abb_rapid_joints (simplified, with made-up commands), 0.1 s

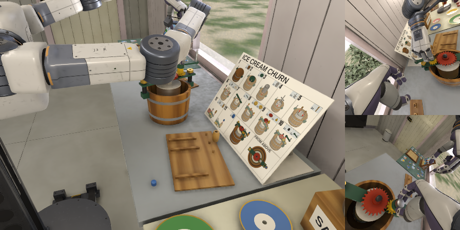R joints 86 14 -72 59 101 -74 -40, 646 15 1020, 0 -1 -100, 13 99 -1, 20, tips 15 29 125, 24 64 126, 6 64 125, -10 40 66, -22 39 60. L joints 103 26 -91 43 120 -74 -44, 719 182 1111, 0 0 -100, -49 87 0, 34, tips 15 -22 124, 24 -71 125, 6 -71 126, -10 -40 66, -22 -39 59. Torso joints 668. Base. Camera 168 -797 1341, 40 74 -53, 88 -48 0
T_ROB_R: MoveAbsJ [85.9,13.8,-71.7,58.6,100.6,-74.2,-40.3], v10, fine, tool0;
T_ROB_R: g_MoveTo 19.9;
T_ROB_R: Set_thumb [15.0,29.2,124.9];
T_ROB_R: Set_index [24.2,64.2,125.6];
T_ROB_R: Set_middle [6.0,63.9,125.4];
T_ROB_R: Set_ring [-10.1,40.0,65.9];
T_ROB_R: Set_little [-21.6,38.6,59.9];
T_ROB_L: MoveAbsJ [103.1,25.9,-91.2,43.0,120.3,-74.4,-44.0], v10, fine, tool0;
T_ROB_L: g_MoveTo 33.8;
T_ROB_L: Set_thumb [15.1,-22.4,124.5];
T_ROB_L: Set_index [24.0,-71.3,125.2];
T_ROB_L: Set_middle [5.9,-71.1,125.6];
T_ROB_L: Set_ring [-10.0,-40.2,65.9];
T_ROB_L: Set_little [-21.5,-39.4,59.2];
Set_torso [668.3];
Set_base [0.0,0.0,0.0];

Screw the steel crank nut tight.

T_ROB_R: MoveAbsJ [85.7,13.3,-71.0,57.3,101.5,-75.6,-44.0], v60, fine, tool0;
T_ROB_R: g_MoveTo 4.1;
T_ROB_R: Set_thumb [15.5,39.1,121.4];
T_ROB_R: Set_index [23.2,60.2,124.2];
T_ROB_R: Set_middle [6.0,60.3,123.4];
T_ROB_R: Set_ring [-10.2,40.7,65.0];
T_ROB_R: Set_little [-21.0,39.1,58.9];
T_ROB_L: MoveAbsJ [103.2,26.0,-91.2,43.3,120.2,-74.3,-43.8], v20, fine, tool0;
T_ROB_L: g_MoveTo 34.3;
T_ROB_L: Set_thumb [15.2,-22.1,124.5];
T_ROB_L: Set_index [23.9,-71.5,125.2];
T_ROB_L: Set_middle [5.9,-71.3,125.7];
T_ROB_L: Set_ring [-10.0,-40.2,65.6];
T_ROB_L: Set_little [-21.0,-39.5,58.7];
Set_base [0.0,-0.1,0.0];
